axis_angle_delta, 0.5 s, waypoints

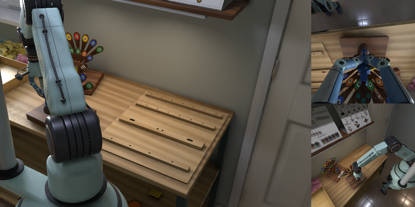R 332 468 182, 5 -2 -100, 59 81 1, 3, tips 0 -7 145, 6 2 146, -13 8 146. Base. Camera -489 -472 919, 74 38 -56, 47 -88 3

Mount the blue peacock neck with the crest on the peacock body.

position: 0.0 0.0 -1.0; gripper: 0.0; thumb: 0.0 1.2 -0.7; index: -1.7 -0.8 -1.2; middle: 1.8 -1.1 -1.1
base: 0.0 0.0 0.0
